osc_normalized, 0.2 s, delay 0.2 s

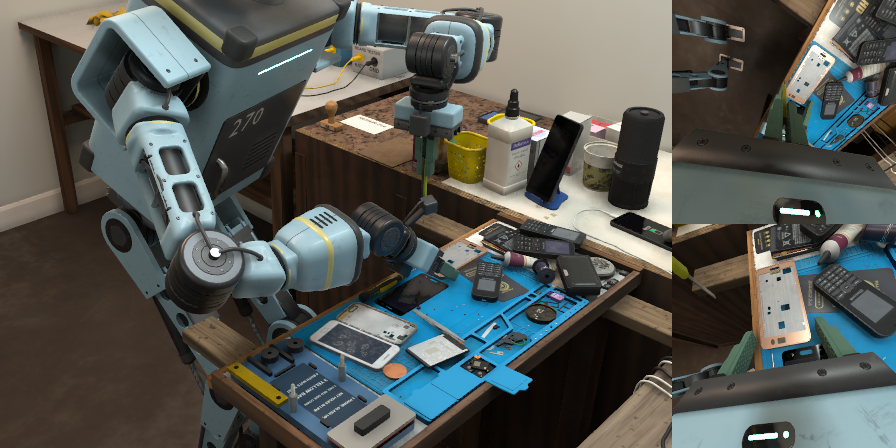R 460 26 779, 19 74 -65, 97 -26 -1, 81. L 413 75 942, 1 0 -100, 100 1 1, 6. Base. Camera 945 -1145 1535, -45 76 -47, 86 51 0

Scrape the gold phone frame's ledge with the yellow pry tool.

[-0.004, -0.016, 0.053, 0.000, 0.000, 0.000, -0.48, -0.066, 0.258, 0.088, -0.006, -0.009, 0.395, 1.00, 0.000, 0.000, 0.000]
